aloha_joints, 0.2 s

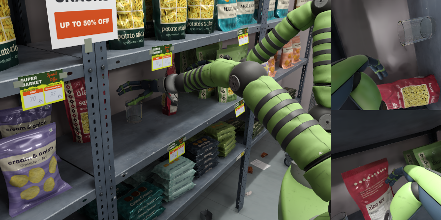R joints 3 0 -33 130 -24 -36 51, 584 -520 1102, 80 24 -56, 47 -81 33, 118, tips 15 -28 141, 23 110 144, 6 110 144. L joints -50 72 -10 56 -102 48 40, 798 -225 1078, 74 59 -32, -65 75 -14, 98, tips 15 16 143, 23 -97 144, 6 -97 144. Torso joints 443. Camera 293 815 1491, 28 -88 -38, -95 -31 1
[-0.868, 1.249, -0.183, 0.978, -1.776, 0.839, 0.695, 0.83, 0.015, 0.016, 0.143, 0.023, -0.097, 0.144, 0.006, -0.097, 0.144, 0.053, 0.008, -0.569, 2.268, -0.427, -0.622, 0.896, 1.00, 0.015, -0.028, 0.141, 0.023, 0.110, 0.144, 0.006, 0.110, 0.144, 0.443]

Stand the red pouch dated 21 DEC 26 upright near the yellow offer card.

[-0.862, 1.263, -0.185, 0.951, -1.779, 0.828, 0.670, 0.83, 0.015, 0.015, 0.144, 0.023, -0.096, 0.144, 0.006, -0.096, 0.144, 0.061, 0.022, -0.575, 2.259, -0.458, -0.644, 0.951, 1.00, 0.015, -0.028, 0.141, 0.023, 0.110, 0.144, 0.006, 0.110, 0.144, 0.443]
